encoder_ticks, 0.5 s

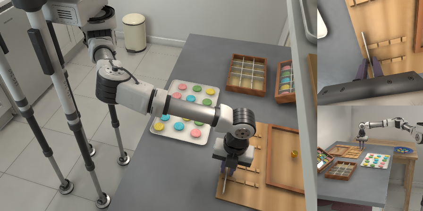R joints 62 99 -104 71 -76 80 -83, 796 -287 30, -1 0 -100, 100 0 -1, 16. Torso joints 637. Base. Camera 738 -783 758, -24 68 -69, 95 31 -2
2750,3179,866,2858,1179,2963,1108,16,637,0,0,2048

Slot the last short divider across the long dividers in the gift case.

2750,3178,865,2859,1178,2962,1109,0,637,0,0,2048
